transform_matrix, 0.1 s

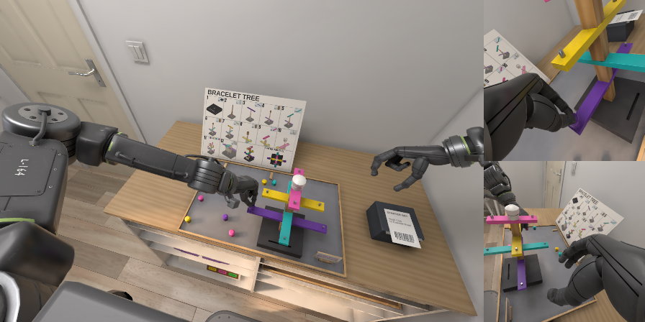R 493 -240 298, -38 32 -87, 65 76 0, 41, tips 12 12 104, 20 66 105, 6 66 105, -8 34 55, -18 33 50. L 437 70 151, -11 -23 -97, -85 52 -3, 0, tips 13 -33 105, 14 -43 105, 6 -37 62, -9 -33 55, -18 -33 50. Base. Camera 131 19 674, 65 17 -74, 26 -97 0
right matrix: -0.664 0.646 -0.376 0.493 0.561 0.763 0.322 -0.240 0.495 0.003 -0.869 0.298; gripper: 0.041; thumb: 0.012 0.012 0.104; index: 0.020 0.066 0.105; middle: 0.006 0.066 0.105; ring: -0.008 0.034 0.055; little: -0.018 0.033 0.050
left matrix: -0.508 -0.854 -0.110 0.437 -0.822 0.519 -0.233 0.070 0.256 -0.028 -0.966 0.151; gripper: 0.000; thumb: 0.013 -0.033 0.105; index: 0.014 -0.043 0.105; middle: 0.006 -0.037 0.062; ring: -0.009 -0.033 0.055; little: -0.018 -0.033 0.050
base: 0.000 0.000 0.000

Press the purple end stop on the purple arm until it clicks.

right matrix: -0.664 0.646 -0.376 0.493 0.560 0.763 0.322 -0.240 0.495 0.003 -0.869 0.298; middle: 0.005 0.067 0.105; little: -0.017 0.033 0.050
left matrix: -0.508 -0.854 -0.110 0.437 -0.822 0.519 -0.233 0.069 0.257 -0.028 -0.966 0.146; thumb: 0.013 -0.036 0.104; index: 0.014 -0.040 0.104; middle: 0.006 -0.037 0.063; little: -0.017 -0.033 0.050
